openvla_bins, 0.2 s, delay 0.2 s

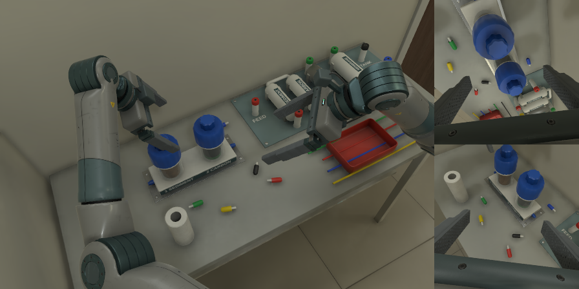R 133 -22 796, -61 32 72, 28 -77 57, 128. L -126 -50 867, 39 29 87, -29 -86 41, 128. Base. Camera 893, -9 -59 -80

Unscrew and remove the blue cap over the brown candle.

106 131 131 129 133 126 255 121 133 131 113 120 150 255 128 128 128
